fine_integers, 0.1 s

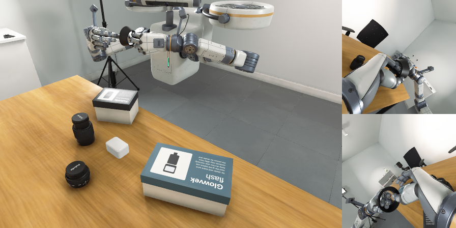R 434 66 329, -30 95 -3, 93 30 20, 29, tips 15 25 125, 24 69 125, 6 69 125, -10 40 66, -21 39 59. L 371 95 323, -2 -99 -10, -99 3 -12, 0, tips 14 -34 124, 24 -48 124, 7 -49 125, -10 -42 56, -22 -42 51. Camera 943 746 550, -64 -51 -57, -63 77 2
43394,6557,32886,-8762,-14829,-11164,2910,1505,2485,12479,2360,6908,12533,590,6882,12547,-1008,3988,6576,-2115,3901,5913,37113,9504,32310,12015,-13871,12341,0,1417,-3447,12389,2367,-4819,12438,654,-4869,12516,-1045,-4249,5616,-2194,-4177,5126

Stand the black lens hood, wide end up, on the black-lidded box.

43007,8001,32884,-8762,-14801,-11134,2050,1506,2982,12479,2360,6412,12533,590,6386,12547,-1014,3996,6544,-2085,3901,5916,37102,9504,32315,12015,-13874,12342,0,1358,-4677,11962,2181,-4229,12179,556,-4321,12287,-1065,-4273,5587,-2125,-4093,5186
